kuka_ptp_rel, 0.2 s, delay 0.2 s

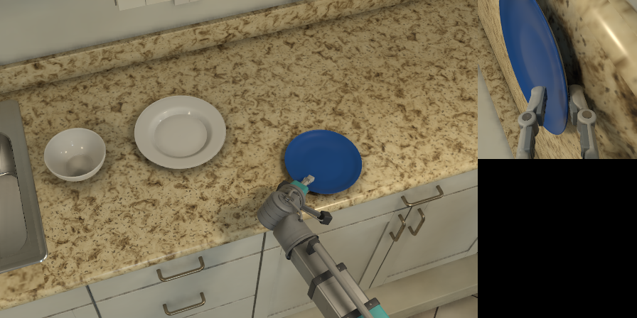R joints 78 76 65 -55 -69 -14, 45 -707 23, -67 -51 -54, 43 32 -84, 20. Torso joints 662. Camera 521 0 1334, -21 -52 -82, -94 33 3

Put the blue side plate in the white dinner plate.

PTP_REL {A1 0.00, A2 -0.3, A3 -0.3, A4 0.10, A5 -0.02, A6 -0.03}
GRIP(0.0)
